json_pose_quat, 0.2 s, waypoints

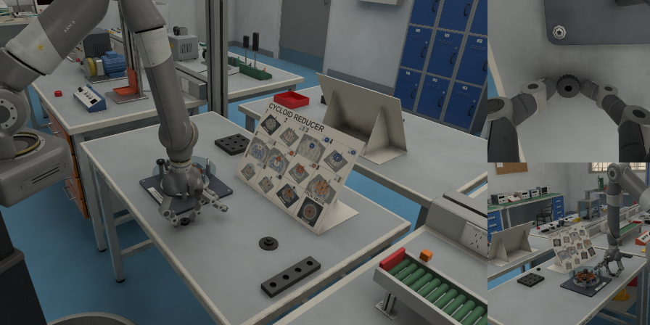R 347 -269 24, 0 0 -100, 88 -48 0, 27, tips 0 -27 176, 30 124 157, 0 24 178, -30 121 160. Base. Camera -371 -853 722, 77 41 -48, 48 -88 2
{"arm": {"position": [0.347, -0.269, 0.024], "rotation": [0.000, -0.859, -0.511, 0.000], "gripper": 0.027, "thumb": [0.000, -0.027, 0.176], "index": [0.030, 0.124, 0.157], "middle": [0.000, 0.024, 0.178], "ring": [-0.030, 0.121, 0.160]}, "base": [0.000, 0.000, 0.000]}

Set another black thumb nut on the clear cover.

{"arm": {"position": [0.347, -0.269, 0.023], "gripper": 0.012, "thumb": [0.000, -0.026, 0.175], "middle": [0.000, 0.021, 0.177], "ring": [-0.030, 0.125, 0.157]}}
